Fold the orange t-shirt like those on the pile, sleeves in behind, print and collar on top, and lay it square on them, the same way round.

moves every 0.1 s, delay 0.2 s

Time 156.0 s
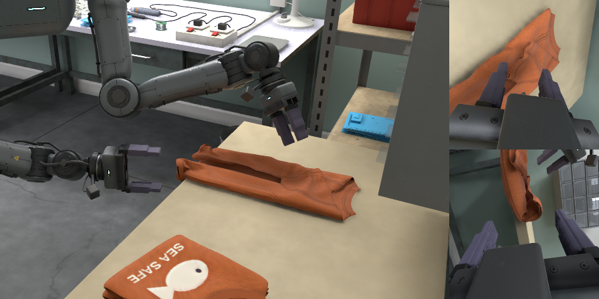C528 R469655507600500497500400500089e339622480 L548635512540579454538439430049e443620531

R494500488500504500500 L495500479500504500500 B500500518
R494499488500504500500 L494500478500504500500 B500500518
R494500487500504500500 L494500477500504500500 B500500519
R493501486500504500500 L494500476500504500500 B500500520
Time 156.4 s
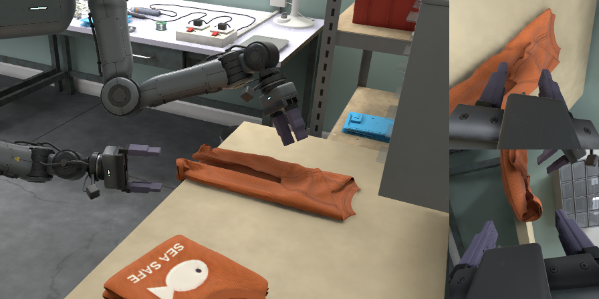C528 R468655507600500496500400500089e340622478 L548635512540579454538440430049e443621536

R493500486500504500500 L494499475500504500500 B500500520
R494499486500504500500 L493499474500504500500 B500500521
R493500486500504500500 L493500473500504500500 B500500522
R492501485500504500500 L493501473500504500500 B500500522
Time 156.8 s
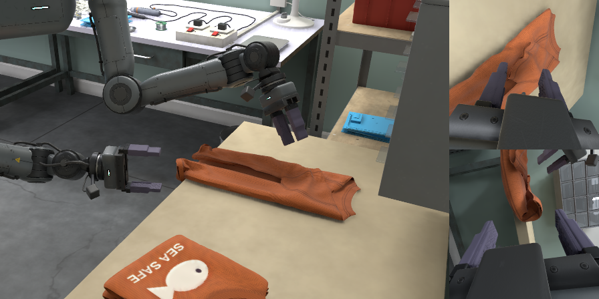C528 R469655507600500497500400500089e341622475 L548635512540579454538440430049e443622542

R492500485500505500500 L493500473499505500500 B500500522
R492500484500505500500 L493500472499505500500 B500500523
R492500484500505500500 L493500470500505500500 B500500524
R493499484500505499500 L493500471500505500500 B500500524
